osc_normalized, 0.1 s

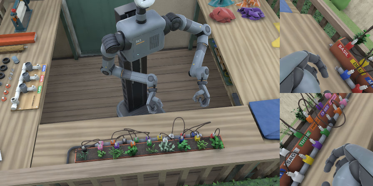R 445 -103 74, 90 22 -37, 8 -93 -37, 9, tips 17 29 108, 25 64 109, 6 44 75, -13 40 66. L 546 132 105, 26 -88 -39, -83 -41 37, 14, tips 17 -25 107, 26 -67 109, 6 -44 75, -13 -40 66. Base. Camera 1157 -604 1412, -54 28 -80, 49 87 -3

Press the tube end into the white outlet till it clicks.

done
